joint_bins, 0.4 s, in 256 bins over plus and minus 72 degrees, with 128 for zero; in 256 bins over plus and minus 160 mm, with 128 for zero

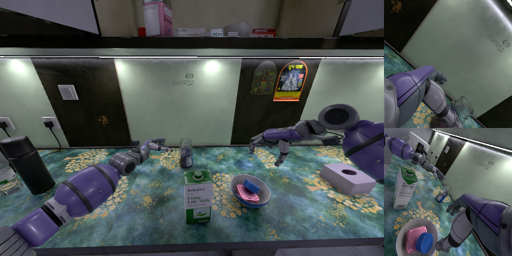R joints 89 59 -38 88 95 -72 -28, 578 -281 1018, 11 14 -98, 66 73 18, 74, tips 15 2 125, 24 91 125, 6 91 125, -10 40 66. L joints 83 34 -53 72 -130 14 -89, 750 110 973, 44 -87 -21, -89 -45 1, 96, tips 15 12 123, 21 -106 124, 4 -106 126, -13 -107 122. Torso joints 388. Camera 192 -2 1303, 92 -2 -40, -3 -100 0

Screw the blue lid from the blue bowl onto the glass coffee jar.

126 127 137 131 125 125 129 195 128 128 128 128 128 128 128 128 128 128 128 128 128 128 134 132 127 132 125 255 128 128 128 128 128 128 128 128 128 128 128 128 101
